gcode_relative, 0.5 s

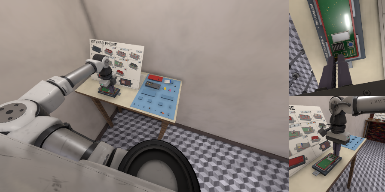R 629 357 41, 1 0 -100, 100 -8 1, 6. Camera 244 21 531, 62 17 -77, 27 -96 0

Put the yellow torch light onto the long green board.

G91 G1 X-0.1 Y-0.1 Z-4.9 A0.5 B0.1 C-0.5 S7.0
